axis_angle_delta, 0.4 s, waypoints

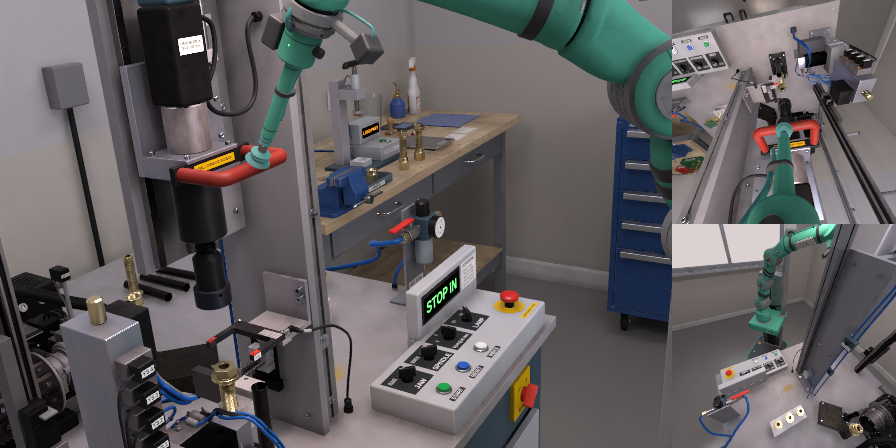R 278 557 1383, 36 36 -86, -70 71 0, 40. Camera -612 600 1618, 93 -15 -34, -18 -98 -8

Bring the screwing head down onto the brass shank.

position: 0.2 0.3 -4.1; rotation: -0.99 0.14 0.05 0.2
